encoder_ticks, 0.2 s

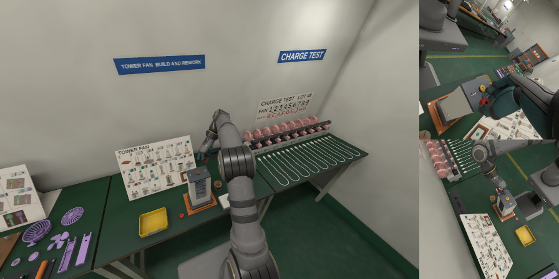R joints 7 34 -13 69 36 102 -129, 479 -29 288, 0 0 -100, -35 94 0, 13, tips 12 26 104, 20 50 105, 5 53 105. Torso joints 570. Base. Camera 21 127 776, 75 -29 -60, -36 -93 0
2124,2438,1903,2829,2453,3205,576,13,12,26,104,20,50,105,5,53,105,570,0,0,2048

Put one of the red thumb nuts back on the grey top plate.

2104,2433,1930,2840,2379,3257,456,0,14,38,100,19,45,104,5,46,102,570,0,0,2048
